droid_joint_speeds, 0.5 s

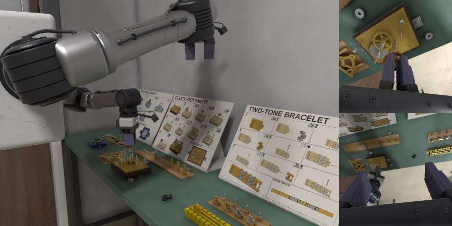R joints 108 1 -84 52 -79 105 -126, 607 22 452, 0 0 -100, 0 -100 0, 94. L joints 57 47 -72 126 68 -97 35, 392 184 127, 0 0 -100, -64 -77 0, 8. Torso joints 357. Base. Camera -39 -776 424, 53 83 -17, 84 -54 -2

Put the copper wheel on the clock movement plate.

[0.00, 0.00, 0.00, 0.00, 0.00, 0.00, 0.00, 0.00, -0.04, -0.01, -0.03, -0.03, -0.06, 0.04, -0.02, 1.00, 0.000, 0.000, 0.000, 0.000]
